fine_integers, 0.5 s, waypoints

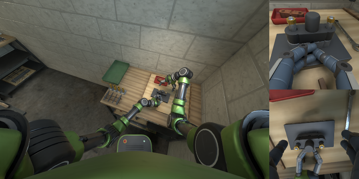R 569 -300 142, 1 0 -100, -43 -90 0, 110, tips 0 -64 146, 12 63 147, -12 63 147. L 509 -250 55, 68 -58 -45, -65 -76 0, 0, tips 0 6 145, 12 -4 146, -12 -2 143. Base. Head 0 58. Camera 99 1 849, 53 0 -85, 0 -100 0
56878,-30020,14187,-30611,6944,-145,10995,0,-6434,14601,1151,6264,14689,-1152,6278,14731,50878,-25018,5462,22542,-8271,13949,0,0,580,14496,1152,-357,14628,-1151,-193,14273,0,0,0,-3,10106

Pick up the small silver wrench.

57281,-42045,8266,-30674,6661,-802,6843,0,-4252,14139,1152,3959,14020,-1152,4162,14366,50568,-24831,3999,22736,-8362,13688,54,0,445,14365,1152,-315,14592,-1152,-536,14560,-4,-4,-3,-3,10101
